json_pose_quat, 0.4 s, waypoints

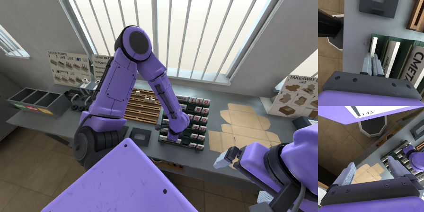R 258 -75 381, 0 0 -100, 0 100 0, 94. L 331 178 74, -8 12 -99, 86 51 0, 7. Base. Head 43 51. Camera 106 52 694, 46 43 -78, 68 -73 0
{"right": {"position": [0.258, -0.075, 0.381], "rotation": [0.001, 0.000, -1.000, 0.000], "gripper": 0.094}, "left": {"position": [0.331, 0.178, 0.074], "rotation": [0.064, -0.494, -0.867, -0.035], "gripper": 0.007}, "base": [0.000, 0.000, 0.000], "head": [0.753, 0.892]}

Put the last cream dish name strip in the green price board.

{"left": {"position": [0.331, 0.178, 0.062], "rotation": [0.060, -0.493, -0.867, -0.033], "gripper": 0.000}}
